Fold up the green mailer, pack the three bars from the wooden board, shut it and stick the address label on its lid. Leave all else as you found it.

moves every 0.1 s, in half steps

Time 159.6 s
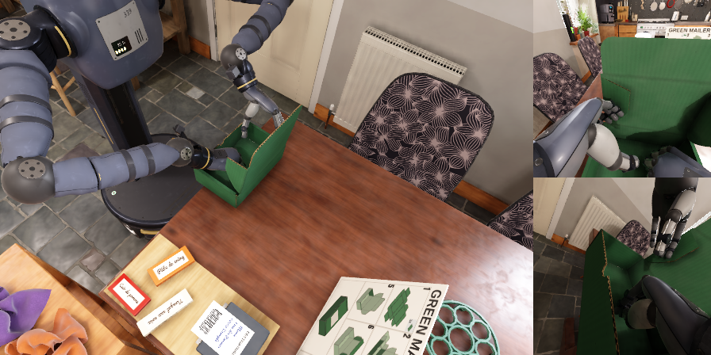C557 R493713391521598501589480541000t513549621i521544623m505552625r488550621l473553610e402642335 L513683401489582444401498517075t515498624i521408625m504408625r487408622l473407608e526637505

hold
hold
hold
Li500498500
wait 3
Li500498500
hold
hold
L501504532500514500500
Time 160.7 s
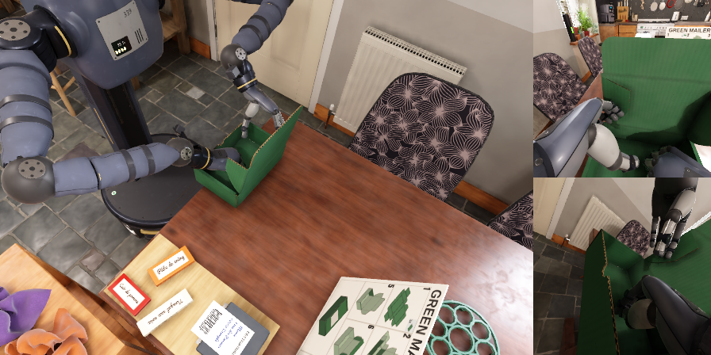C557 R493713391521598501589480541000t513549621i521544623m505552625r488550621l473553610e402642335 L513683401489582444401498517075t515498624i521408626m504408625r487408622l473407608e526637505

L497504568500530500500i500498500
L511504586501538502500i500499500
R494544490t506522489i498491496m500491496 L526506582501540502500
R494524490498504506500t506521489 L546504573500536500500i500502500
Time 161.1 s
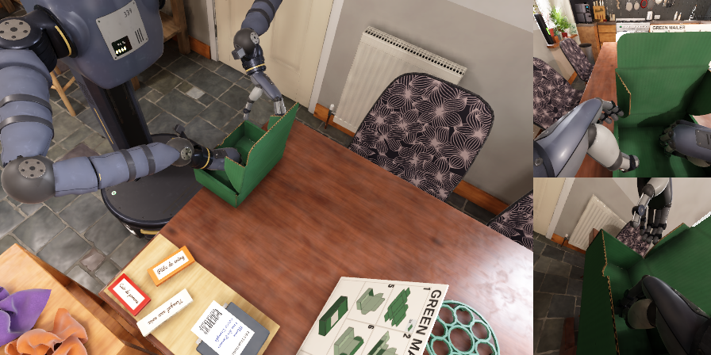C557 R493713390521598501589480540000t513550621i522544623m505552625r488550621l473553610e402642335 L513683418475582449409498541076t515498624i521406626m504408625r487408622l473407608e522634530

R495500495501508504500t505522488i497490495m500490496 L557502568500526500500e459472592
R501486502500522500500t503513493i496495497m499494497r500503500l499502500 L559500569499516502500e460476576
R509476511502538494500t501499500i497502500m499498498r500504500l499503500 L554498567e464482562
R512478516503546490500t501480503i499517502m499506498r500514501l499512500e500558515 L531500544500502500500
